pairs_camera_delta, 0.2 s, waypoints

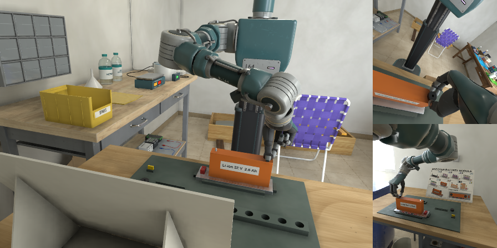R 232 85 701, -5 94 34, 52 -27 81, 16, tips 13 30 124, 24 61 125, 6 60 125, -10 42 56, -22 42 51. Base. Camera 1250, 4 -94 -35

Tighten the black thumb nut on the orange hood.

position x=-2 y=+0 z=+1 rotation rx=-1.1 ry=+26.5 rz=+9.1 grip=-15 thumb thumb_x=+5 thumb_y=+30 thumb_z=-12 index index_x=-3 index_y=-14 index_z=-5 middle middle_x=-1 middle_y=-13 middle_z=-7 ring ring_x=+0 ring_y=+0 ring_z=+0 little little_x=+1 little_y=-1 little_z=+1 | base forward=+0 left=+0 turn_left=+0.0
